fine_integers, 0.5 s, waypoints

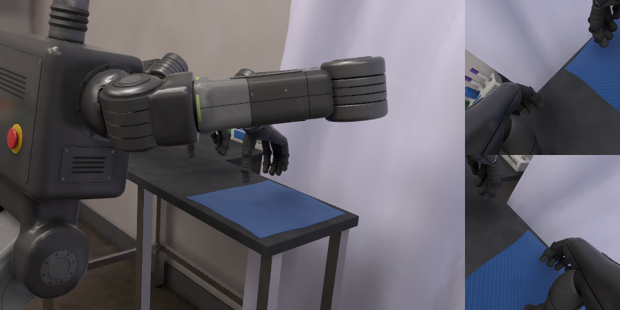R 451 -96 66, 0 0 -100, 98 21 0, 70, tips 15 4 124, 21 89 125, 4 89 125, -13 90 122, -27 90 109. L 458 92 65, 1 1 -100, -98 21 -1, 70, tips 15 -4 124, 21 -89 125, 4 -89 125, -13 -90 122, -27 -92 108. Base. Camera -383 -920 445, 65 71 -28, 75 -66 7
45126,-9592,6580,-19772,-24405,-43,7010,1505,406,12391,2114,8898,12524,399,8934,12503,-1285,8986,12194,-2742,8956,10880,45769,9205,6480,-19702,24346,13,6992,1470,-427,12402,2127,-8934,12522,414,-8904,12536,-1278,-9026,12202,-2729,-9179,10829,0,0,0

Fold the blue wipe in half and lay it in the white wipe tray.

45151,-9565,6570,-19775,-24413,-19,6998,1512,415,12393,2110,8916,12523,404,8993,12498,-1282,9004,12193,-2730,8955,10880,45797,9233,6462,-19713,24355,-3,6956,1477,-435,12404,2123,-8953,12521,420,-8865,12531,-1274,-9045,12202,-2720,-9205,10843,-329,-8395,13
